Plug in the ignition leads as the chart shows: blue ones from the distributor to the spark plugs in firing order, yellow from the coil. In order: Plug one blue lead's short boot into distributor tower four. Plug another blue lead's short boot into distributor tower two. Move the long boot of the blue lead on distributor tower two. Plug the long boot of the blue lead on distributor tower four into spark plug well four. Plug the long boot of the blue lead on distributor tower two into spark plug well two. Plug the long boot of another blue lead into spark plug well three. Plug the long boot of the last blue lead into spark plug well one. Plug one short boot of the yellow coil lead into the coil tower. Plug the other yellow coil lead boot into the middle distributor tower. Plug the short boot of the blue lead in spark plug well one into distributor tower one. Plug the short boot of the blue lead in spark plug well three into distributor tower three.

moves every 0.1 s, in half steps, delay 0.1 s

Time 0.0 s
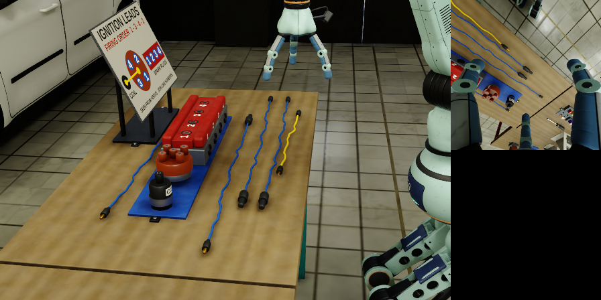C524 R537604600500600500500500400142t500418647i571541647m429541647e617547637

hold
B501501499
B505505498
B511511496
B516517493
B521521490
B525525489
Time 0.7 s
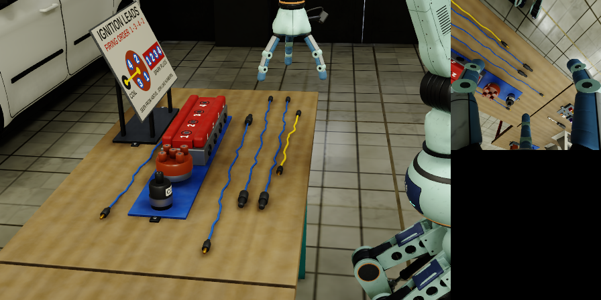C524 R533604598500600500499500400142t500418647i571541647m429541647e612547633

B529529488
B531531486
B533533485
B535535485
B536536484
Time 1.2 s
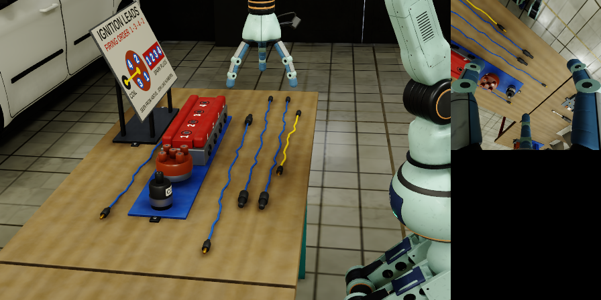C524 R515604587500600500494500400142t500418647i571541647m429541647e596547619

B535535484
B534534485
B533533486
B530530487
B526526488
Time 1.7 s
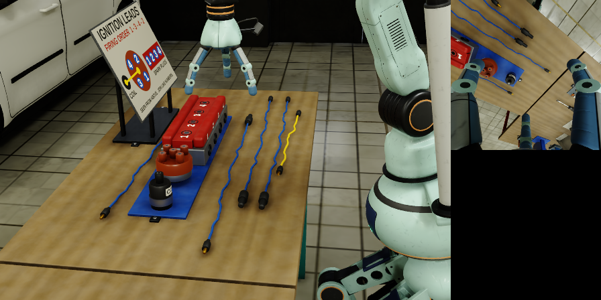C524 R492604576500600500488500401142t500418647i571541647m429541647e575547602

B522522490
B517518492
B513513494
B508508497
hold
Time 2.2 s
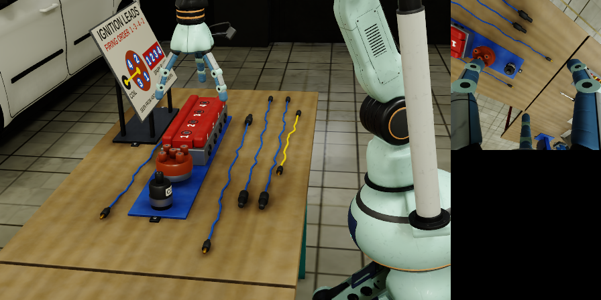C524 R478604570500600500485500401142t500418647i571541647m429541647e562547593

hold
hold
hold
hold
hold
